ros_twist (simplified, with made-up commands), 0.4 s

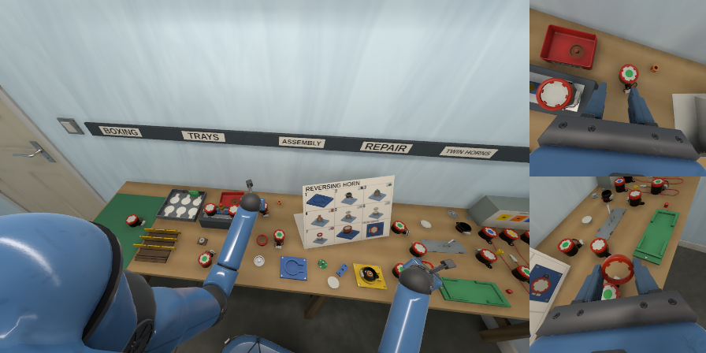R 569 -437 935, 61 -54 -58, -66 -75 0, 52. L 613 258 947, 55 17 -82, 33 -94 2, 40. Base. Head 20 44. Camera 108 28 1673, 67 25 -70, 34 -94 0

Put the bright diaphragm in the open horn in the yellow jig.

right_twist: {linear: {x: 0.000, y: 0.000, z: 0.000}, angular: {x: 0.00, y: 0.00, z: 0.00}}
right_gripper: {position: 0.044}
left_twist: {linear: {x: -0.194, y: -0.103, z: 0.002}, angular: {x: 0.10, y: -0.32, z: -0.25}}
left_gripper: {position: 0.040}
cmd_vel: {linear: {x: 0.000, y: 0.000}, angular: {z: 0.000}}
head: {pan: 0.00, tilt: 0.00}
